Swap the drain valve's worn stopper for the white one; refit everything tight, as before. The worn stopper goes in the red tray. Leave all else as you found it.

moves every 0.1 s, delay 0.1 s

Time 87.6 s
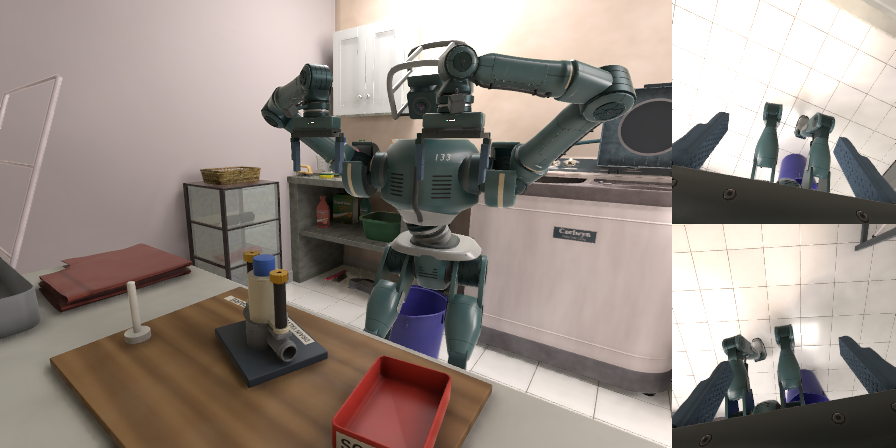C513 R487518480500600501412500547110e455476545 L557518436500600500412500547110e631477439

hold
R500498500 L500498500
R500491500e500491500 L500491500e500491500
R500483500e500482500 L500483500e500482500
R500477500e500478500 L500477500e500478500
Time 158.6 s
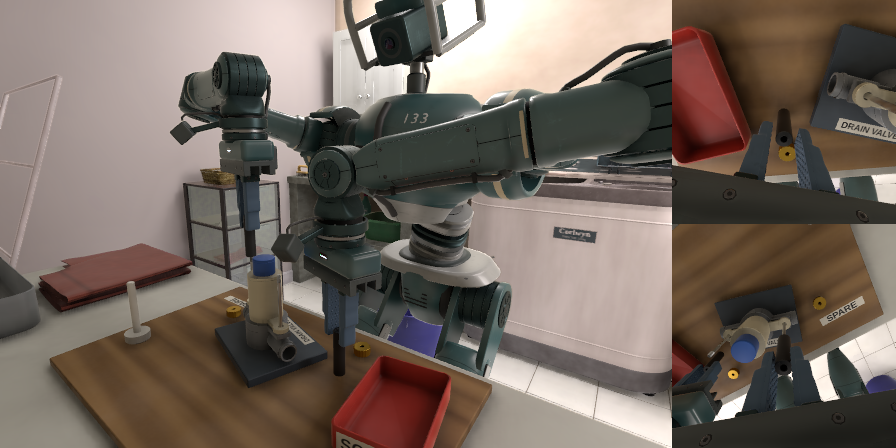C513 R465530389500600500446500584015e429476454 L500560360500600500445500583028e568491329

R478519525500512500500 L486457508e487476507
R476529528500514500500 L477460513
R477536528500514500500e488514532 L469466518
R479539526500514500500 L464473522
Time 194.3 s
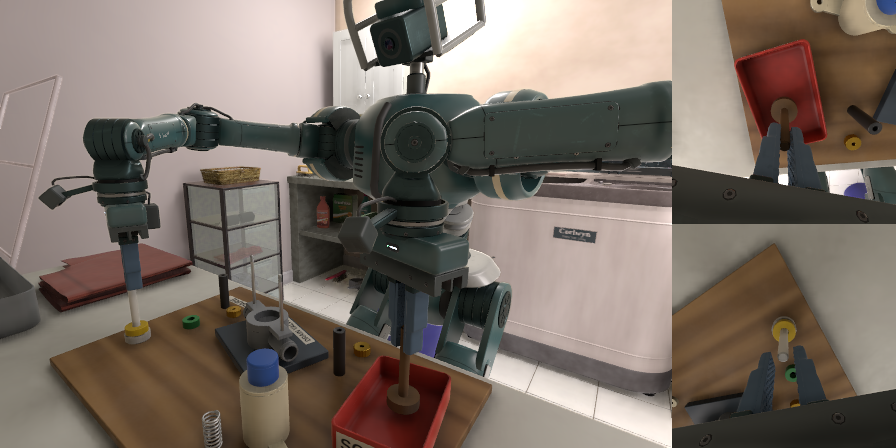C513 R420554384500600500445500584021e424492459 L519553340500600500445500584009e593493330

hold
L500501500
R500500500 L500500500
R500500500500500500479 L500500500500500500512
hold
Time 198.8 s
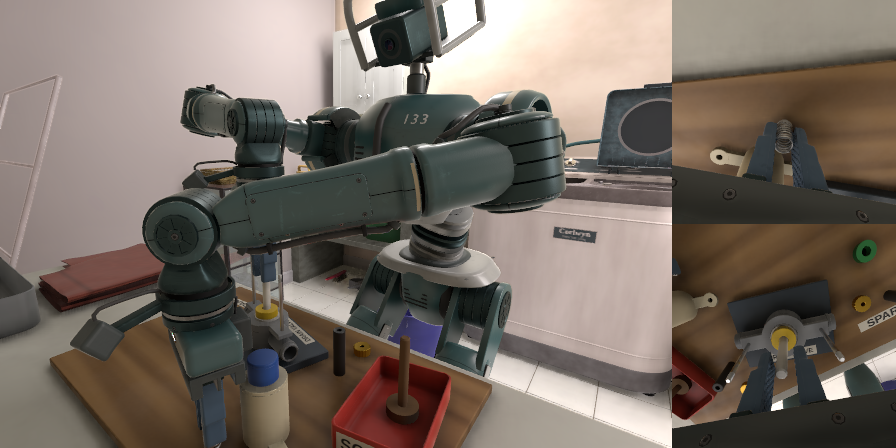C513 R472546377500600500444500583021e434484441 L467569329500600500445500584017e541502337

R496477502 L501472505e502481499
R490478505500498500500 L501463510e504477499
R477491511501496500500 L502459516
R464506517501494500516 L503460522500499500500
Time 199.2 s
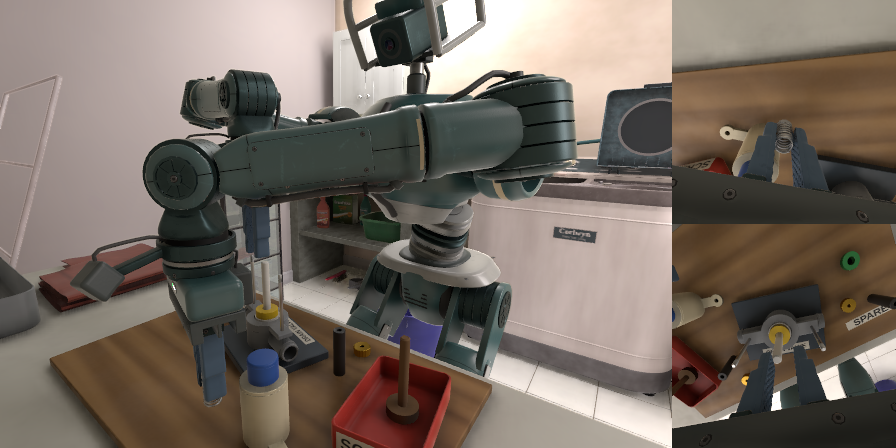C513 R469538379500600500443500582021e434481443 L467556333500600500445500584017e542496337

R458518519500493500500 L503463528
R457524519499493500500 L504466533
R459530519500493500500 L505469536
R463534518500492500500 L505472539
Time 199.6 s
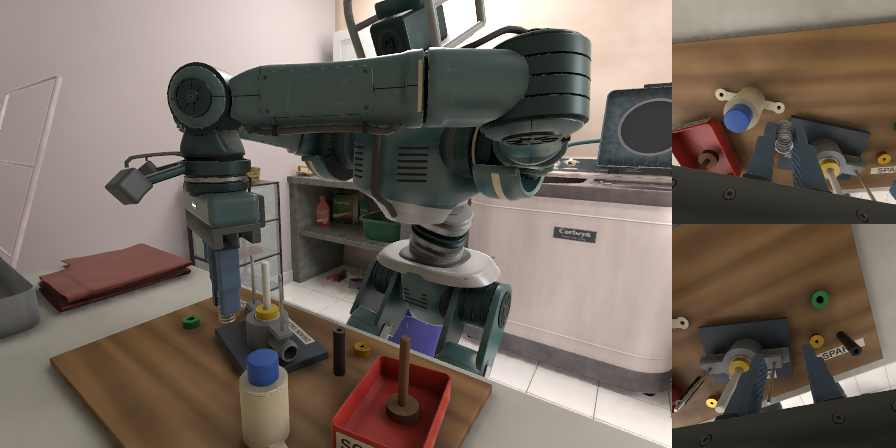C513 R448548389500600500434500575037e424488459 L470539348500600500444500583017e544485337

R469538515500492501500e491516520 L505477541
R474539512500493501500e494515514 L506480543
R484532507500495500500 L506484543
R493524503500497500500 L505489540
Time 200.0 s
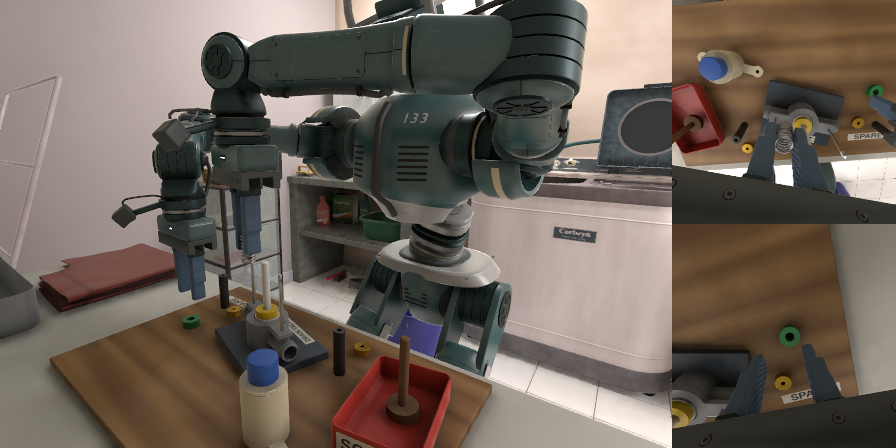C513 R437563394500600500426500568037e421493465 L472530364500600500444500583017e543480339

R498512500 L504495531
L503500520
R500500500 L501501510
hold
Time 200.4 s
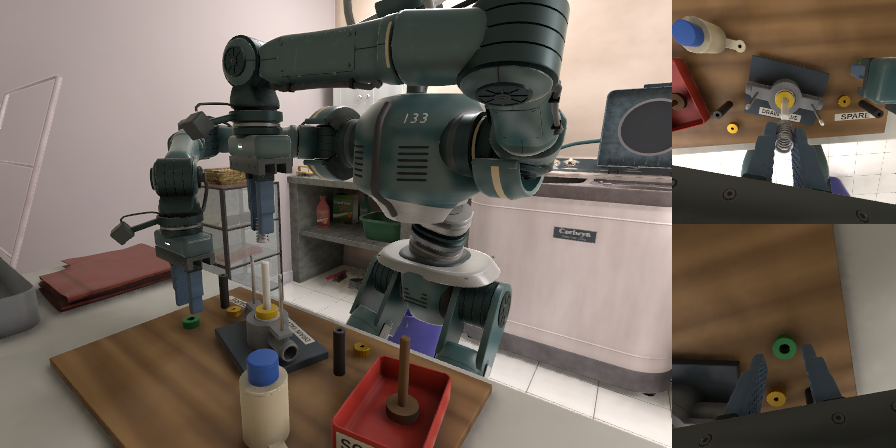C513 R437567394500600500425500566037e421497465 L473529376500600500444500583017e540478342

hold
hold
L500507499
L501514499
L501519500
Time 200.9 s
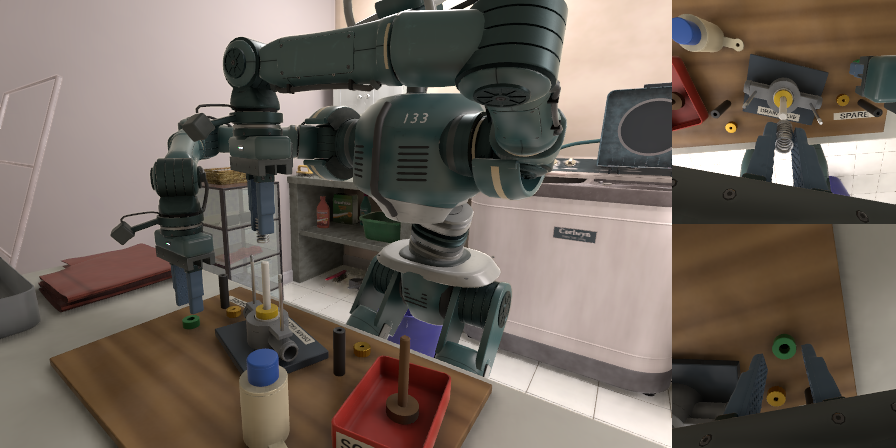C513 R437567394500600500425500566037e421497465 L473530377500600500444500583017e540478342

L500521500e500507498
L500522500e499506499
L500522501
L500522501
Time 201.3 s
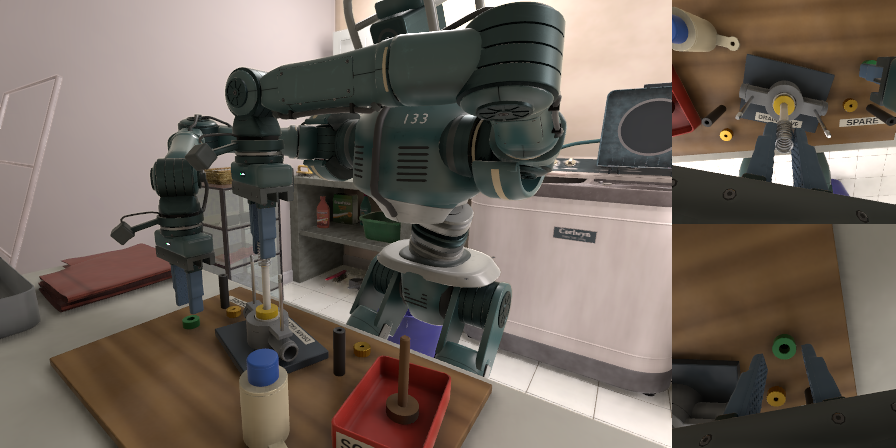C513 R437567394500600500425500566037e421497465 L473540377500600500444500583017e539483341

L500522500
L501521500
R500501500 L500521500
R500505500 L500518500
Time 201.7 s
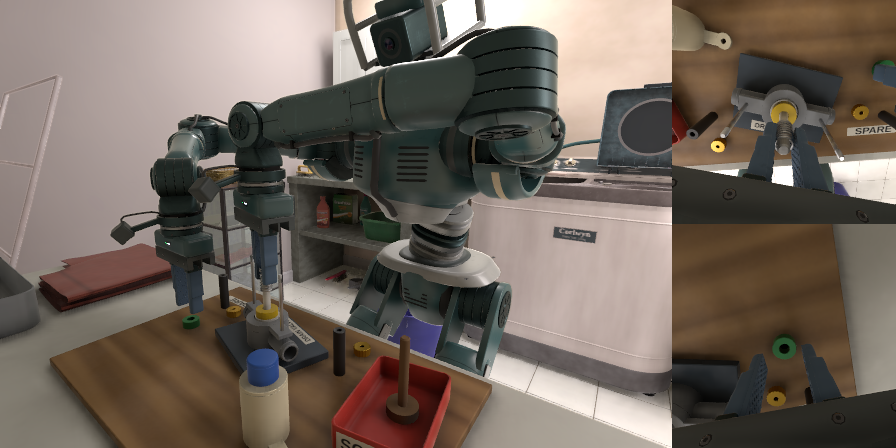C513 R436567394500600500425500566037e421497465 L474550377500600500444500583017e539488340

R500511500 L500513500500500500511
R500514501 L500506500
R500514501 L500502500
R500511500
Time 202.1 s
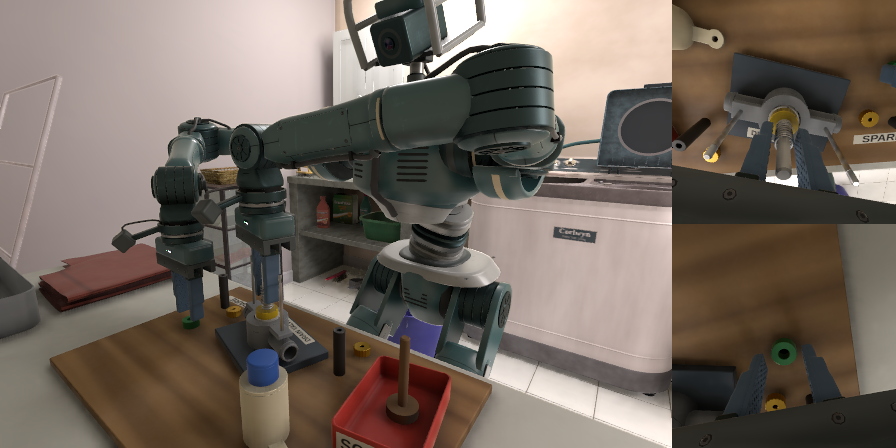C513 R436572394500600500425500567037e421499465 L473554377500600500444500583028e538489340

R500508500
hold
hold
R500500499500500500463
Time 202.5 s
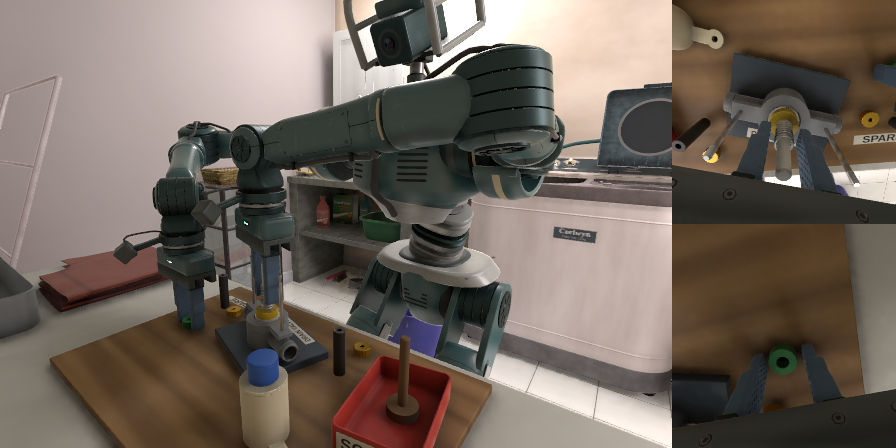C513 R436575395500600500425500566037e421501465 L473555377500600500444500583028e538489340

hold
R500500500
hold
hold
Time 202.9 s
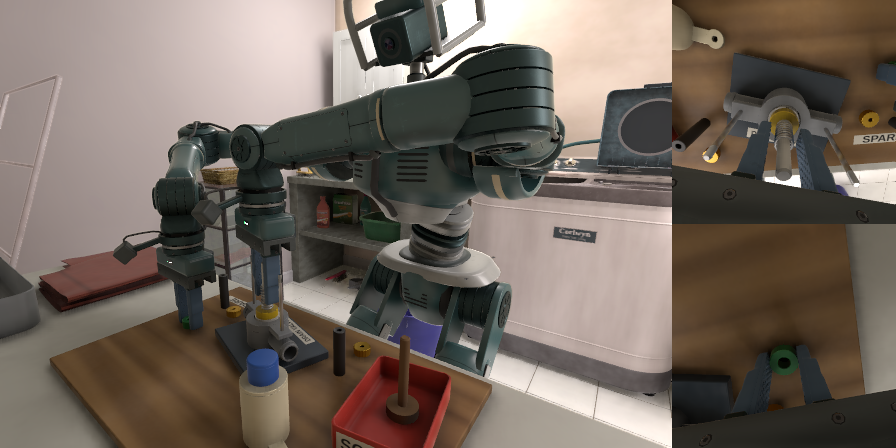C513 R436575394500600500425500566027e421501464 L474555377500600500444500583028e538489340

hold
L500498500
L500490500
L500480500
L500468500
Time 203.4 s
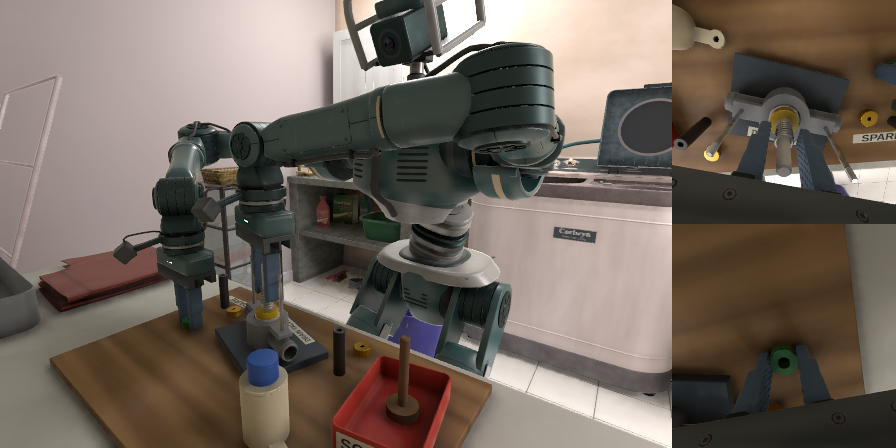C513 R436575394500600500425500566026e421501464 L474551377500600500444500583028e539487340

R501499500 L500460498
R503493499 L501467490
R506485497500502500500 L503480479500500500530
R513475494500504500500 L506494464
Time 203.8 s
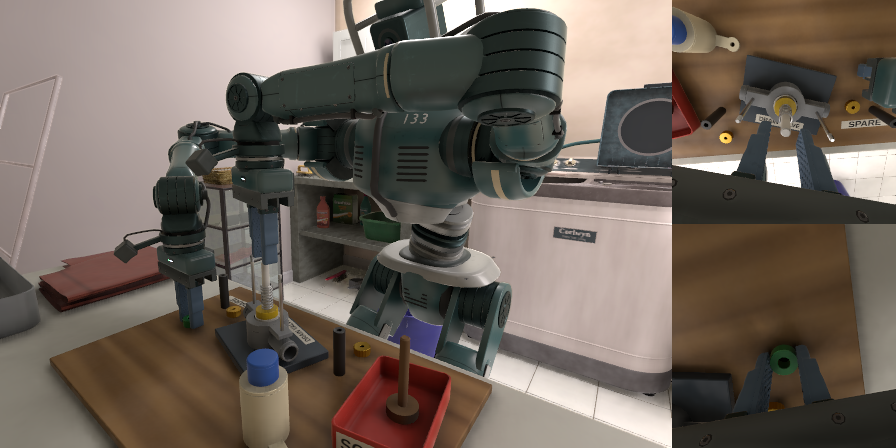C513 R437573394500600500426500567026e421499464 L474537374500600500445500583028e542482339

R520467491500505500500 L508504453e520503489
R525463488501505500500 L508510449
R528462487501506500500e508478483 L508512449
R529463487500506500500 L508516450
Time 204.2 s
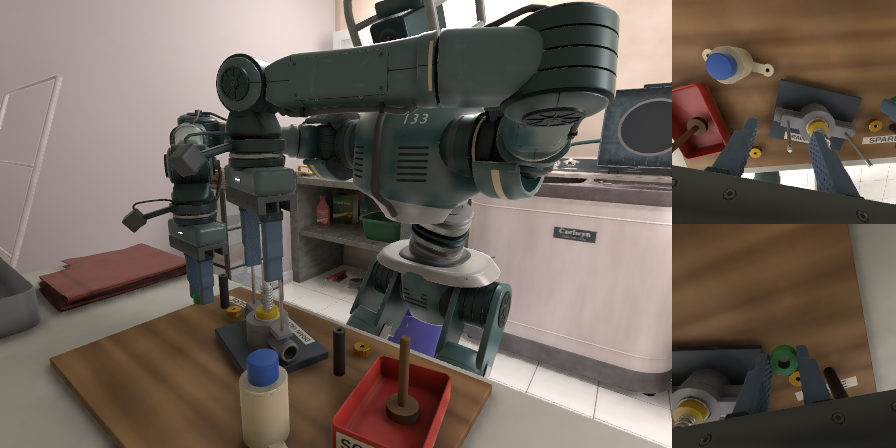C513 R446558390500600500431500572026e424491458 L477539353500600500444500583058e551485334

R530464487500506500500 L507516454
R531464486500506500500 L506515466
R531464486500506499500 L504512479499501500500
R531466486500506499500 L502507490
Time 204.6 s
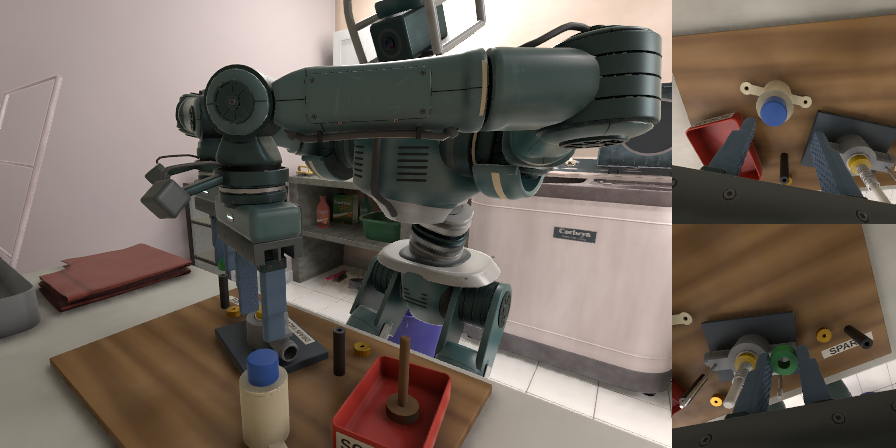C513 R458544384499600500437500578026e428485452 L480544337500600501445499583058e555488332

R529470486500505500500 L500502497
R523479489500504500500
R515488493500503500500
R507495497
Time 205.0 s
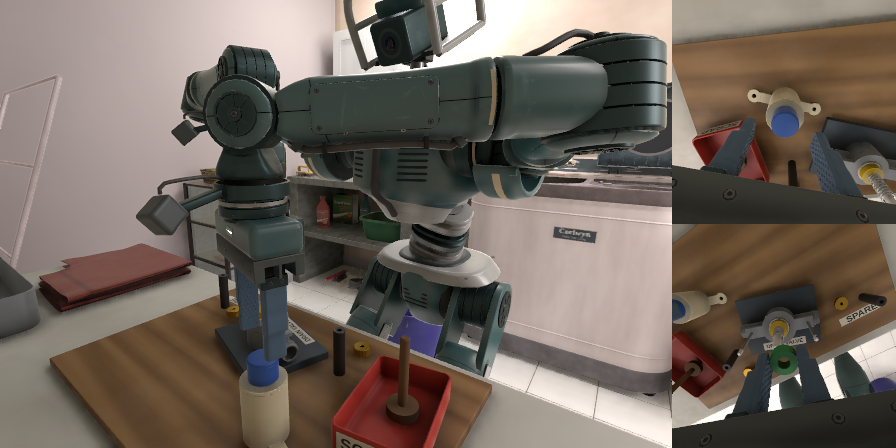C513 R471530378500600500444500583026e436477442 L480546334500600500445500584058e556489332

hold
R500500500
hold
R500501500
R500507499
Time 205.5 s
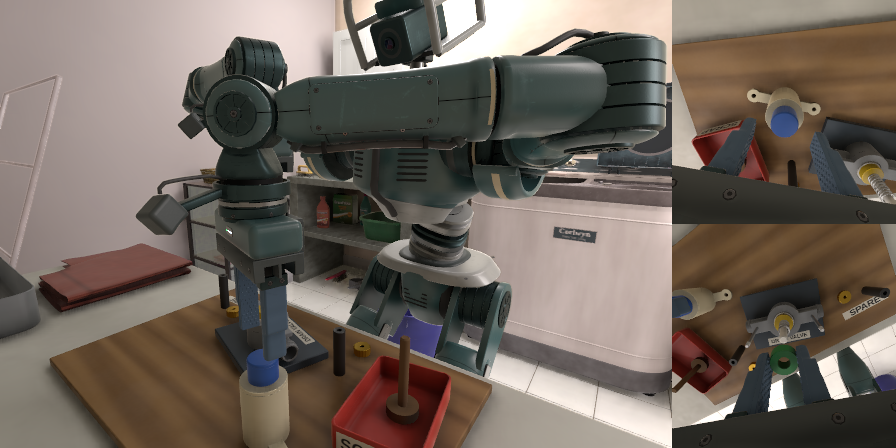C513 R472529378500600500445500583026e436477442 L480546334500600500445500584058e556489332

R500514499e499503500
R500518500
R499519500 L500501500
R499521500 L500506500
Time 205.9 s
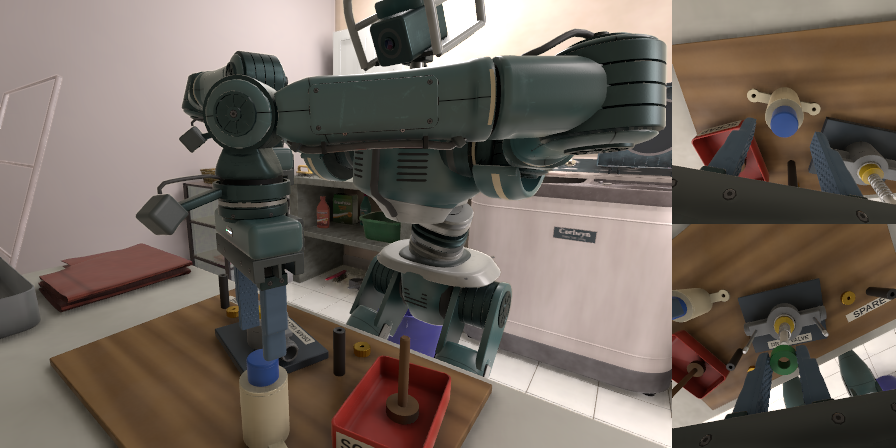C513 R473534377500600500445500583026e436479442 L480546334500600500445500584058e556489332

R500521500 L500514500
R500521500 L500523500
R500520500 L500529501
R500517500 L500527501
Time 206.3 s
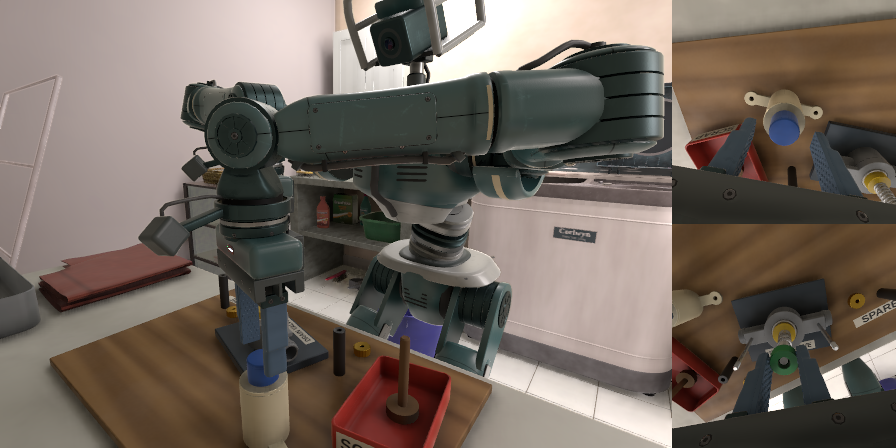C513 R472545377500600500445500583026e434484441 L480554334500600500445500584058e555494332

R500512500500500500511 L500522500
R500506500 L500515500
R500502500 L500510500
hold
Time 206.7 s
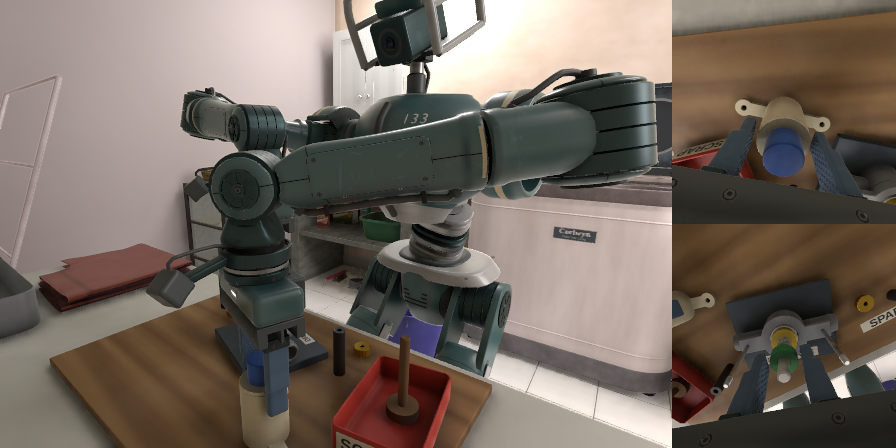C513 R472549377500600500445500583037e434486440 L480563334500600500445500584058e555497331

hold
L500500500500500500460
L500500500500500500460
L500500500500500500460
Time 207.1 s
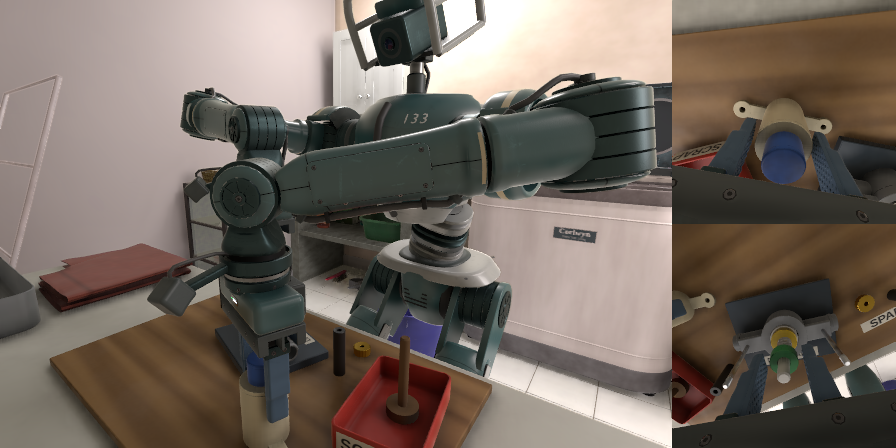C513 R472549377500600500445500583037e434486440 L480563334500600500445500584053e555497331

L500500500500500500490
R500498500 L500500500500500500490
R500491500 L500500500500500500490
R500482500 L500498500
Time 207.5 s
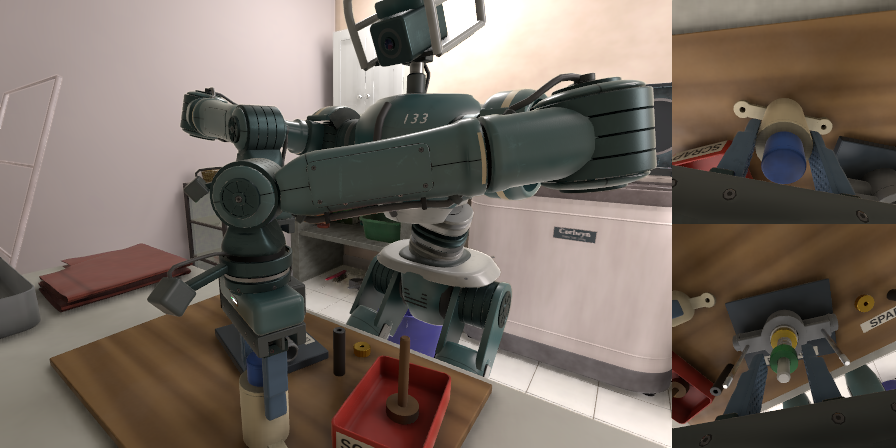C513 R472549377500600500445500583037e434486440 L480563334500600500445500584049e555497331

R499473501500501500500 L500491501
R496470506500503500500 L499482502
R487479518500507500500 L498470508
R477492530500511500488e483493533 L497460515e498478503
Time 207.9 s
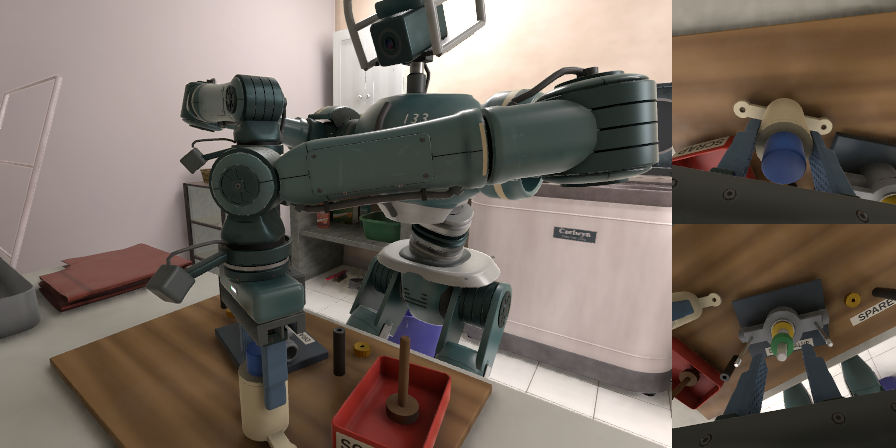C513 R471538378500600500447500584037e434481442 L480559334500600500445500584049e555496331

R470502537500514499500e479497542 L496456522e496475505
R468508540500516499500 L495457528
R469514540500516500500 L494461534501499500500
R470519539501515500500 L494464537
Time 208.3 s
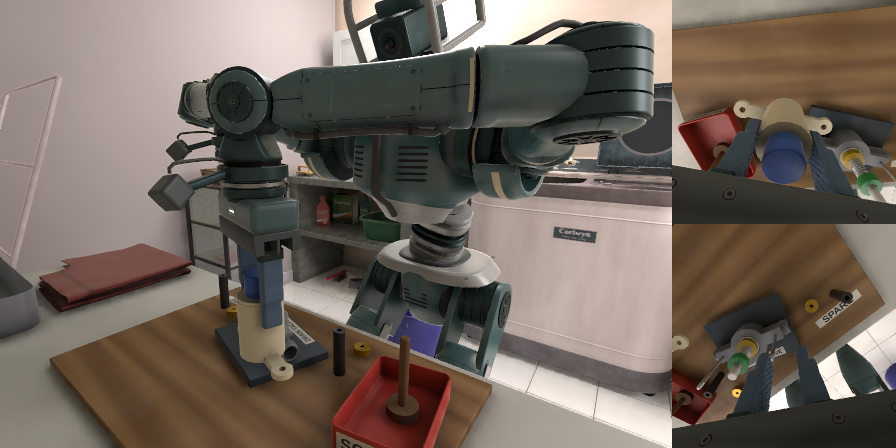C513 R458539396500600499468501595025e423481465 L478539346500600500445500584049e552484334

R473524535501515500500 L494467540
R477528530500514500500 L493470541
R485527519500511500500 L493473542
R493521509501507500500 L493477541
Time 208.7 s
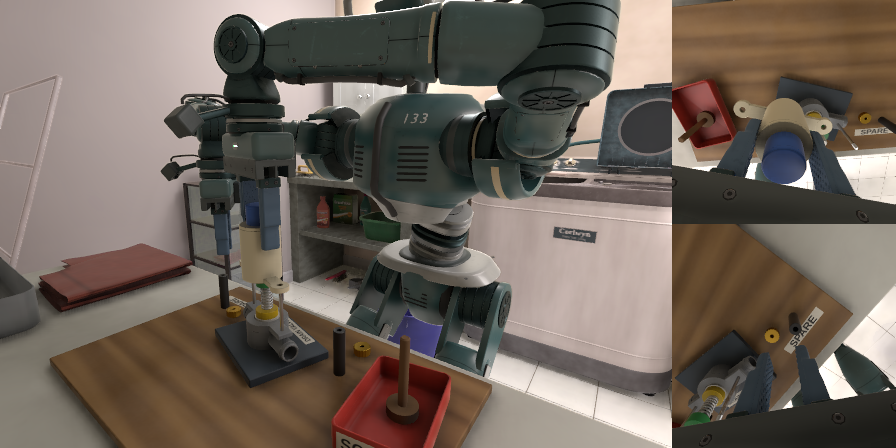C513 R447550411500600499489501599025e420488480 L475525364500600500444500583049e545476339

R498512503501503501500 L495486532e486487513
L497495521
R500500499500500500500 L499499511
hold
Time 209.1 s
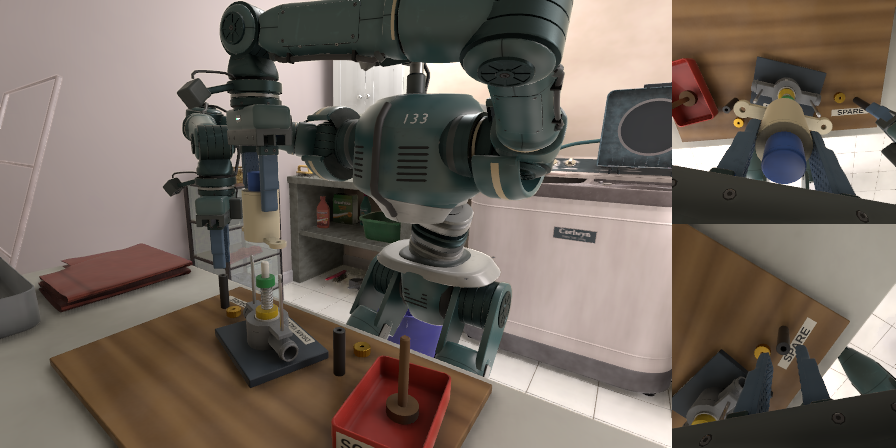C513 R446554412500600500494500600025e419489480 L474520376500600500444500583049e541473343

hold
hold
L500509500
L500518500
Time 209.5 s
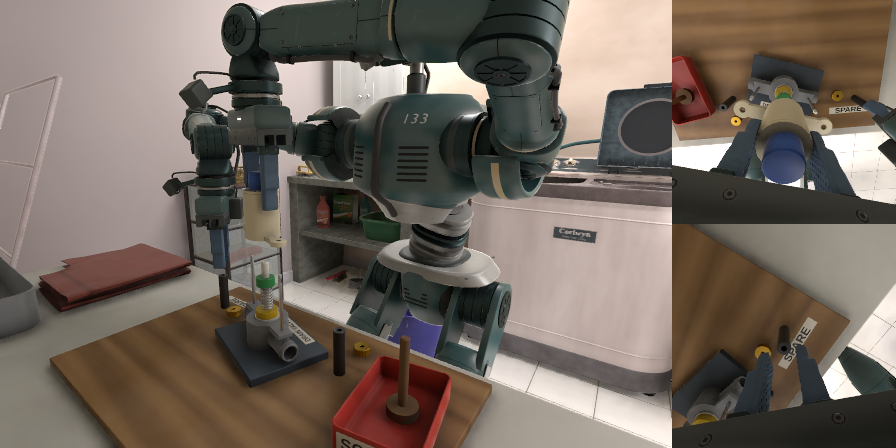C513 R446554412500600500494500600025e419489480 L473520377500600500444500583049e541473343

L500522499
L500521500
L500516500
L500510500
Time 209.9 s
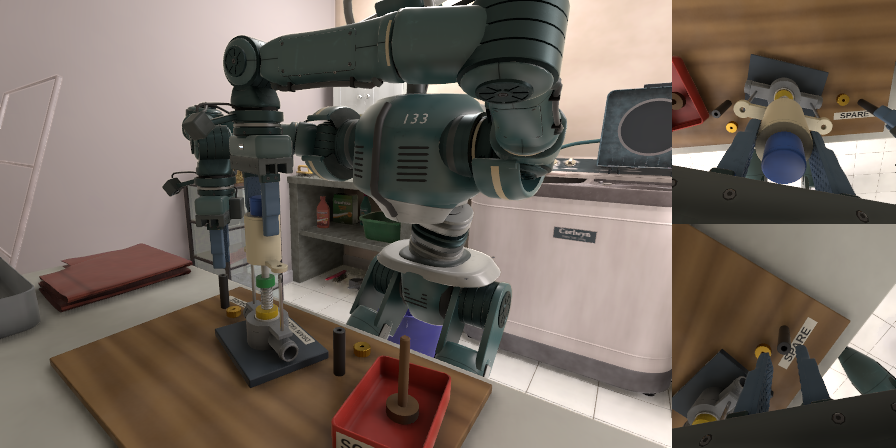C513 R446554412500600500494500600025e419489480 L473529377500600500445500583049e540477342

hold
L500501500
hold
hold
L500507500
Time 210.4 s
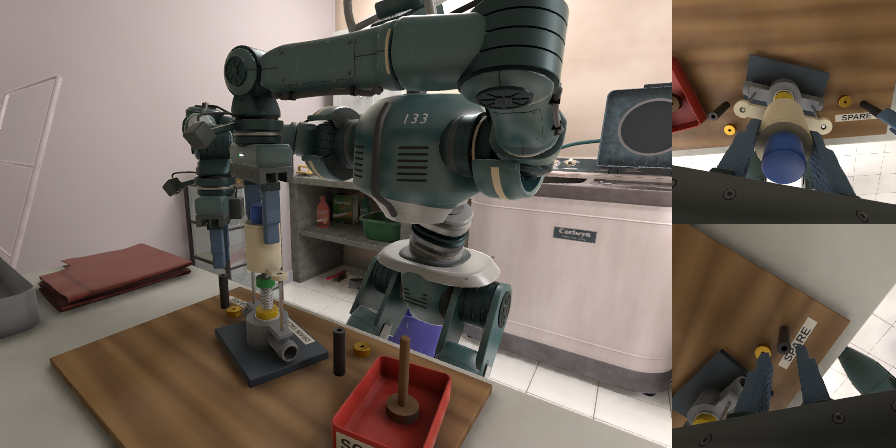C513 R446554412500600500494500600025e419489480 L473531376500600500444500583049e540478341

L500515500
L500523501
L500527501
L500525500e499509498
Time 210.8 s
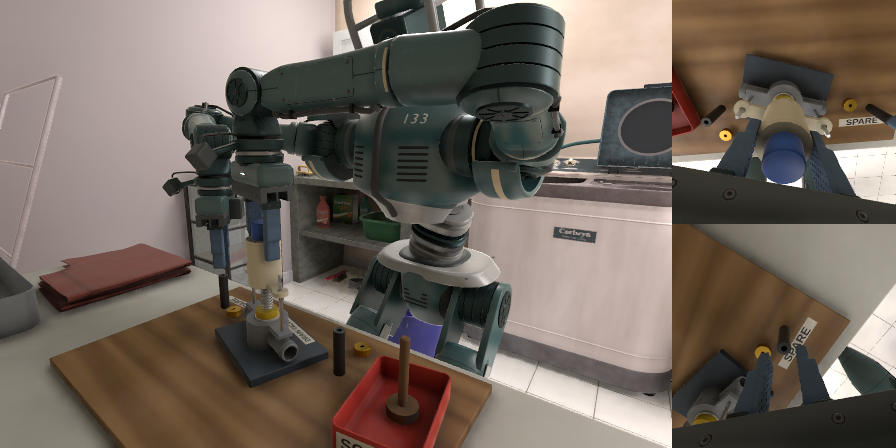C513 R446554412500600500494500600025e419489480 L473539377500600500444500583049e540481341

R500501500 L500520500e499506499
R500506500 L500515500
R500513500e500501498 L500512500
R500518500e499504499 L500510500
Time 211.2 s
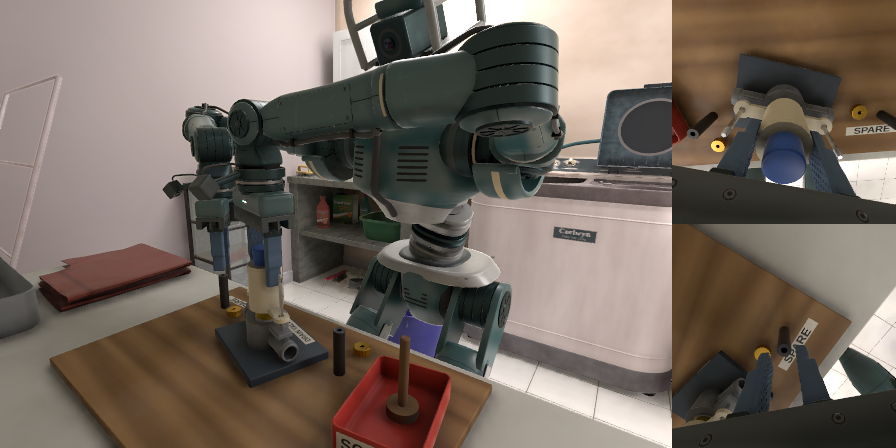C513 R446556412500600500494500600025e419490480 L473548376500600500444500583049e539485340

R500519500 L500509500500500500510
R500517500 L500506500500500500509
R500511500
R501504500
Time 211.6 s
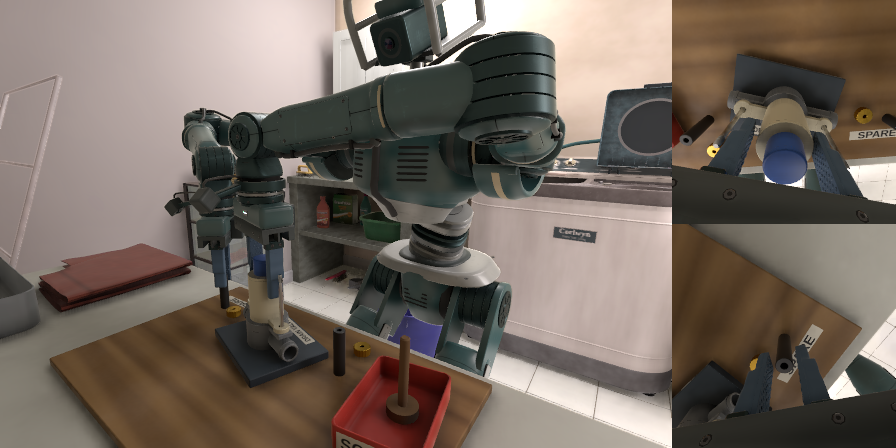C513 R446564412500600500494500600025e419492479 L473551376500600500444500583058e539487340

hold
R500500500
R500500500500500500475
hold
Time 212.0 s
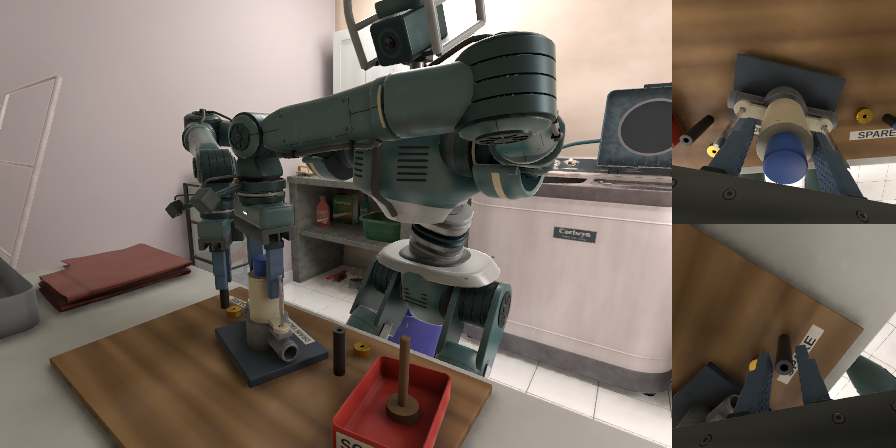C513 R446564412500600500494500600023e419493479 L473551376500600500444500583058e539487340

hold
hold
L500498500
L500491500
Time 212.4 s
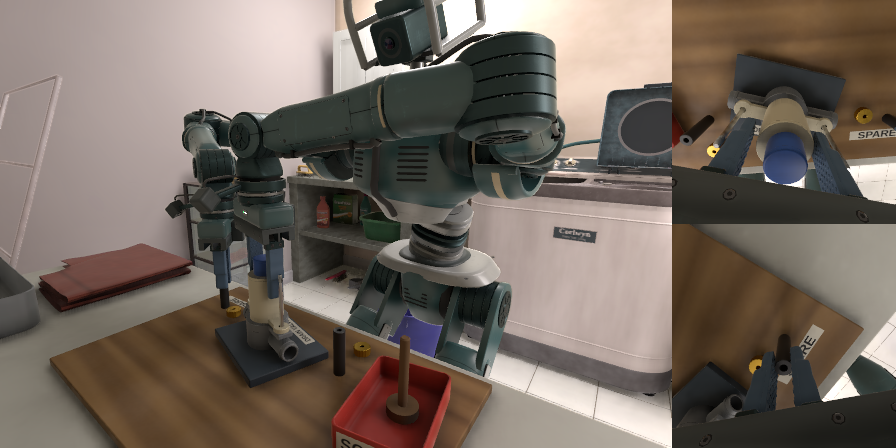C513 R446564412500600500494500600015e419493479 L473551376500600500444500583058e539487340

R500499500 L500482500
R502494497500498500500 L500471500
R506486493500495500500 L501464499
R511475487500491500500 L508469495
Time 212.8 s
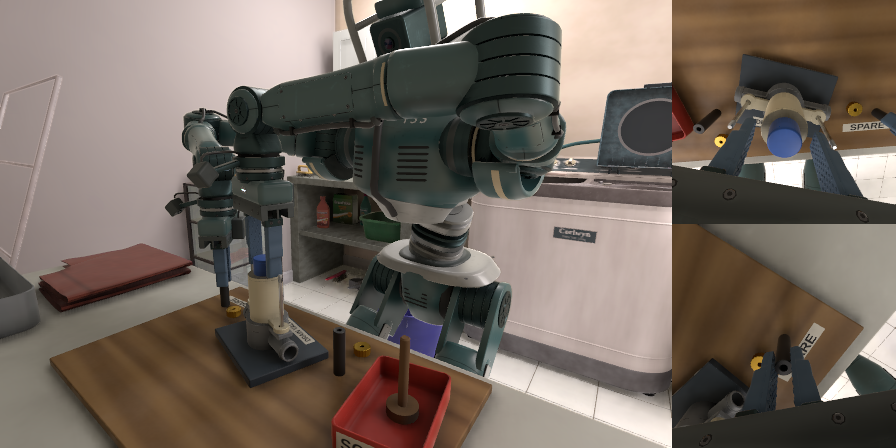C513 R447563411500600500491500600015e419492478 L473541377500600500444500583058e539483340

R515465482500488500500 L518481489500500500467
R518460479500487500500 L529495481
R518458477500486500500e509478476 L537506476
R519458477500485500500e511478475 L539516476
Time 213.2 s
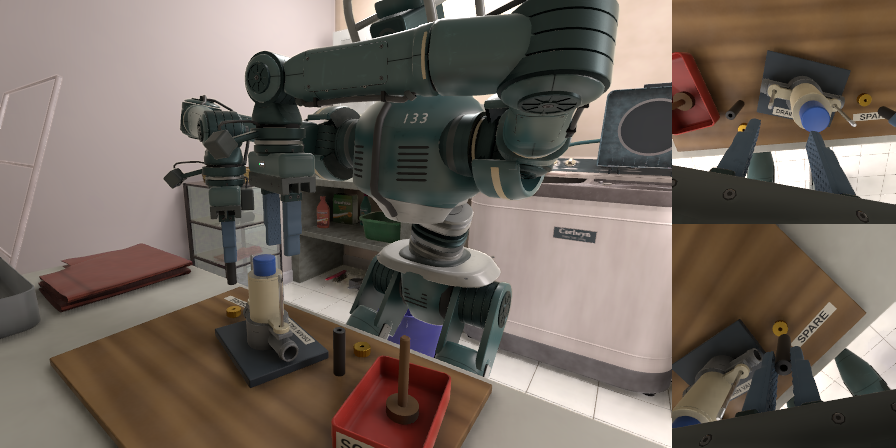C513 R453547403500600500473500596015e421486471 L483534370500600500444500583044e548480337

R519459478500485500500e513479475 L537524478
R518461478500486500500 L530531482500501499500e533513489
R517464479500487500500 L523534486
R514474483500490500500 L513529492
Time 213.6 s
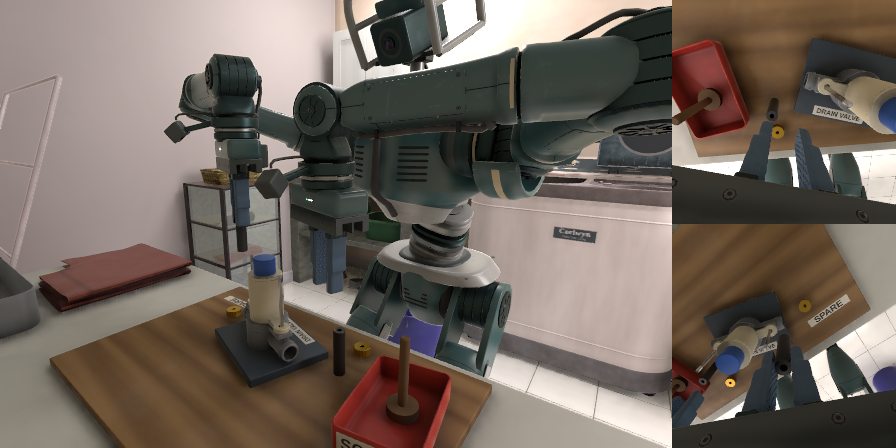C513 R462527391500600500450500587015e428475457 L499548361500600500445500584025e567487330

R510484488500493500500 L505521497
R505493494500496500500 L501511500
L500503500
L500500500
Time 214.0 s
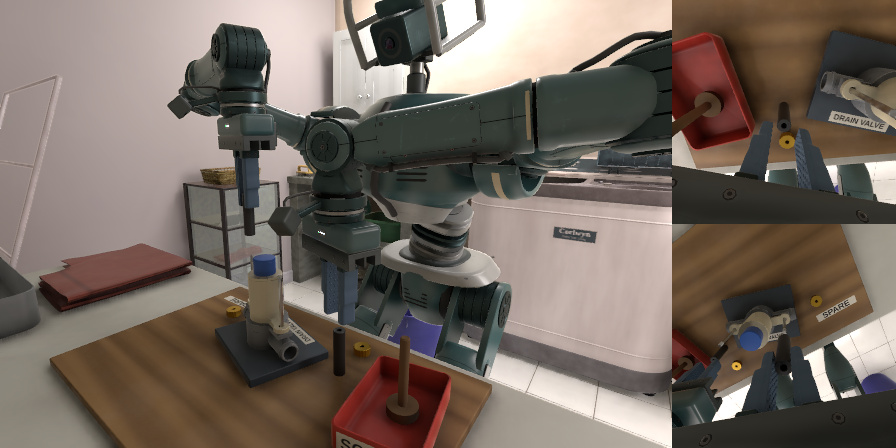C513 R465522388500600500444500583015e431473453 L500554360500600500445500584025e568490329

hold
R499502500
R500508500
R501515500
R500518500
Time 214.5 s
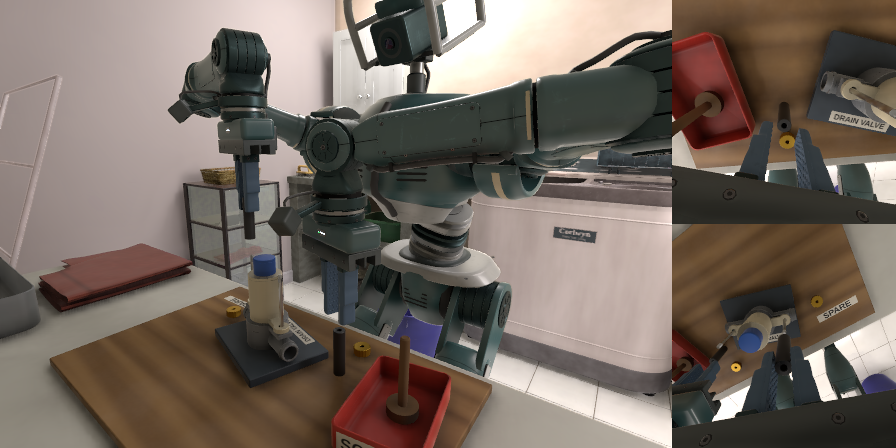C513 R465525388500600501444500583015e430474453 L500554360500600500445500584025e568490329

R500517501
R500513500
R500509500
hold
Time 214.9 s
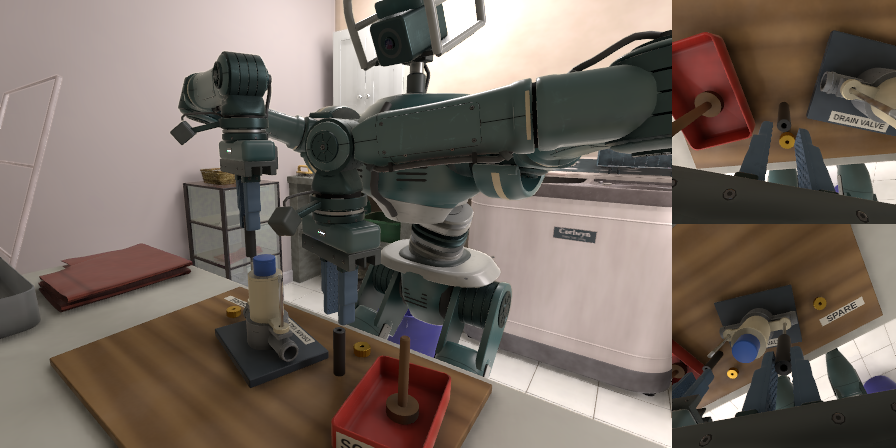C513 R465532388500600501444500583015e429478453 L500554360500600500445500584025e568490329

hold
hold
hold
R500506500
R500513500
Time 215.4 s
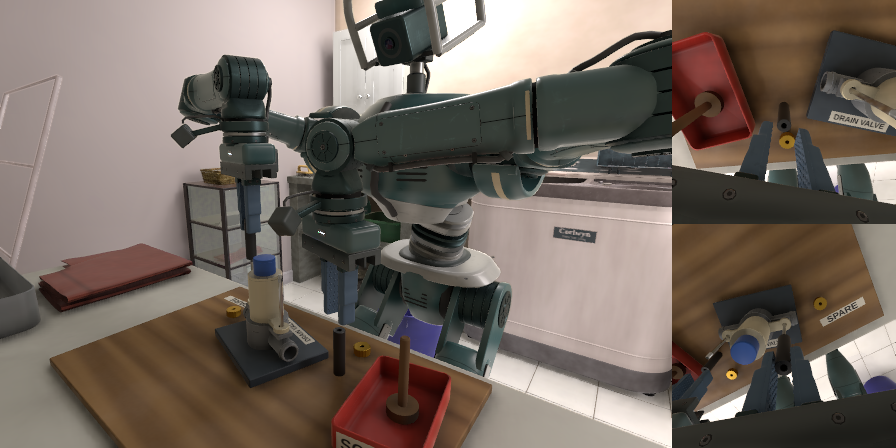C513 R465532388500600500444500583015e429478453 L500554360500600500445500584025e568490329

R500521500
R500526500 L500501500
R500528500 L500507500
R500526500499500500500 L500514500
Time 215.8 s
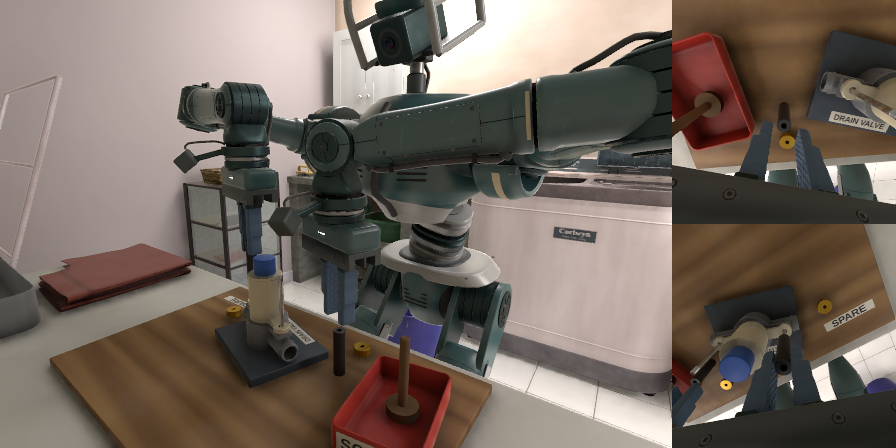C513 R465542388500600501445499583015e428482452 L500554360500600500445500584025e568490329

R500520500 L500518501
R500512500500500500510e500502499 L500520501
R500506500 L500516500
L500510499
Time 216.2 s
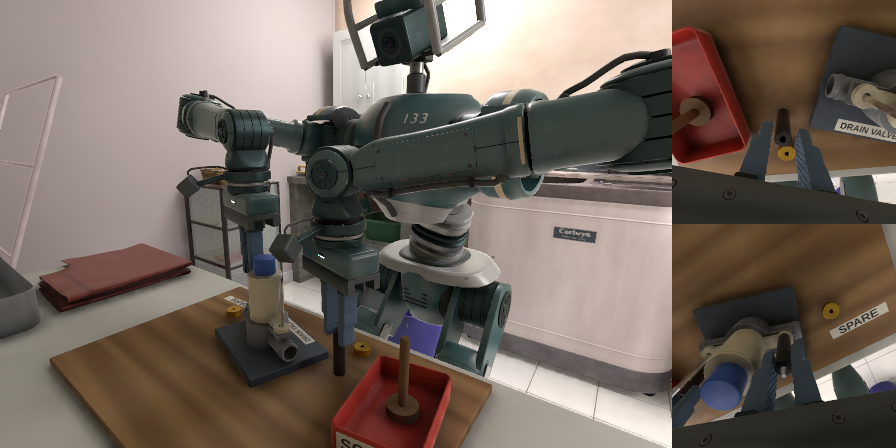C513 R465550388500600500444500583021e427486452 L500562360500600500445500584025e567493329

L501505500
hold
L500500500
L500500500500500500475
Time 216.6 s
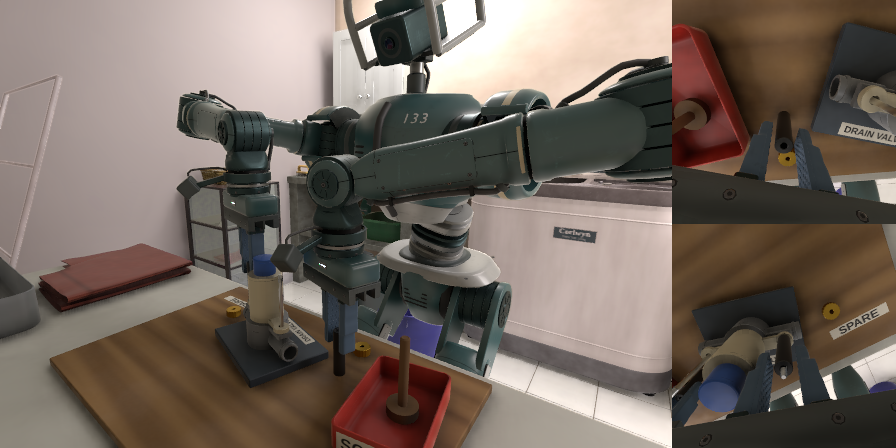C513 R465550388500600500444500583025e428486451 L500564360500600500445500584025e567495329

hold
hold
hold
R500498500
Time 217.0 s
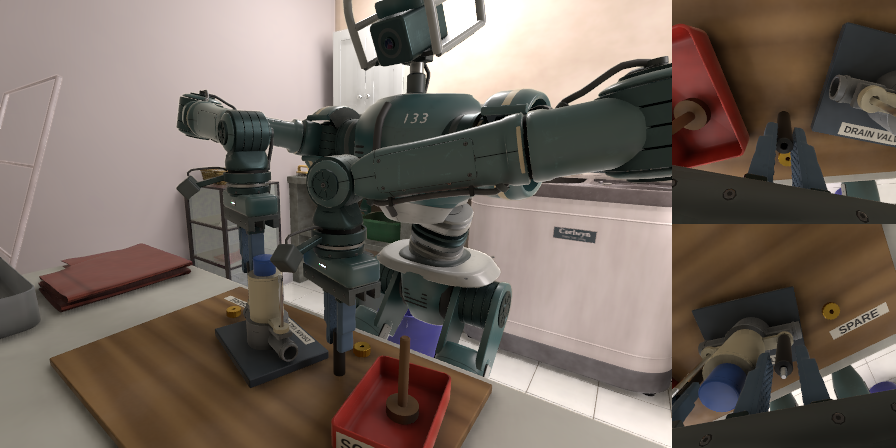C513 R465550388500600500444500583025e428486451 L500564360500600500445500584015e567495329

R500491500
R500483500 L499498500
R500474500 L499493500
R499469500500499500500 L498485500
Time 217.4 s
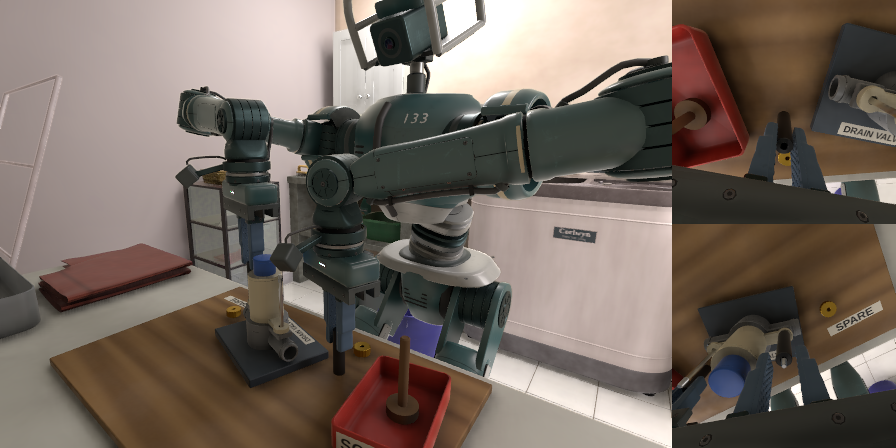C513 R465543388500600500444500583025e428483452 L500563360500600500445500584015e567494329

R496476505500494500500 L494473501
R492487510500488500507 L490463503e493479504
R489498513500484500500 L485458505
R487506513500483500500 L482457506500499500500
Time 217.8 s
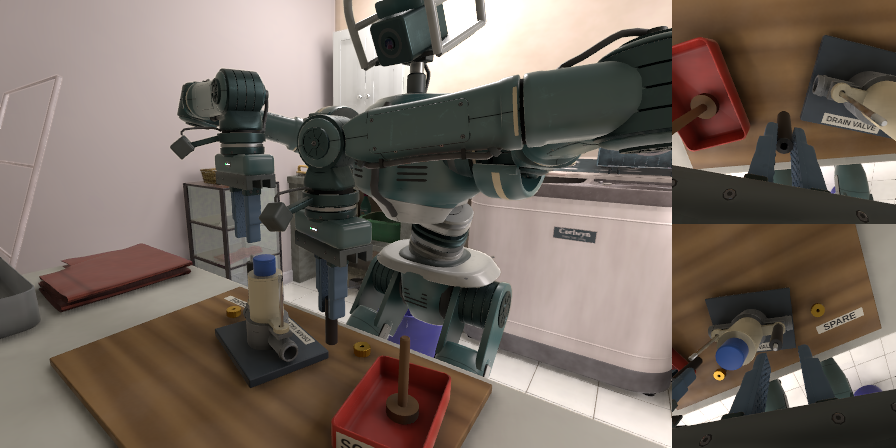C513 R463536391500600500434500576032e427480455 L497550361500600500445500584015e566489330

R487512513500483500500 L480458506
R488514512500484500500 L478459506
R490516511500484500500 L477461506
R491517510501483500500 L477465506
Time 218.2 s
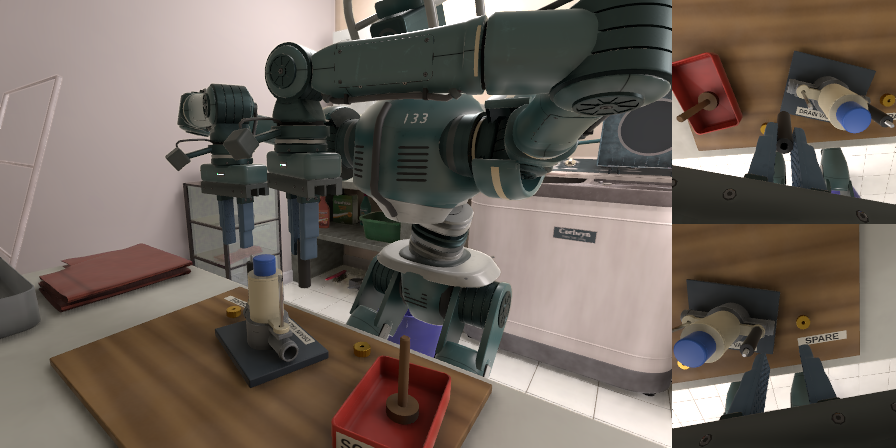C513 R458541397500600500417501556032e424484462 L488531364500600500444500583015e558480333

R492518509500483501500e496507510 L481475506
R493519507500484500500 L487485504
R495519506500484500500 L494494502
R495520505500483500500 L498499500
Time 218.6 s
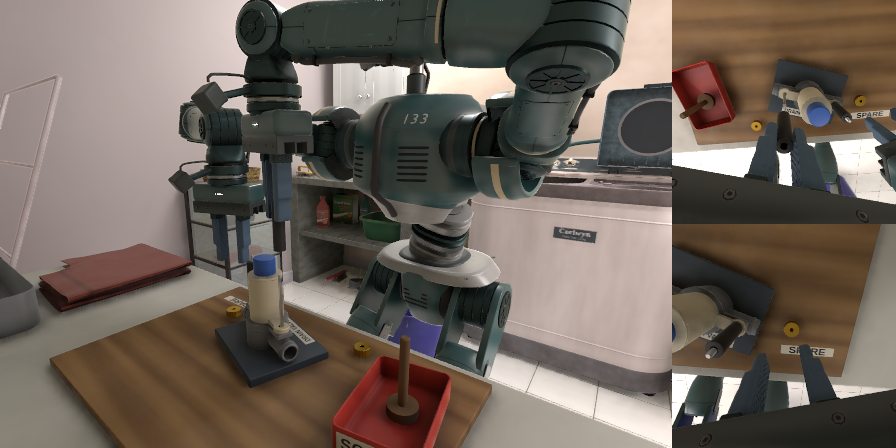C513 R454549400500600500406500533032e422488466 L481521366500600500444500583015e550475338

R496521504500483500500
R497521503500484501500
R498521502500484501500
R499521502500484500500
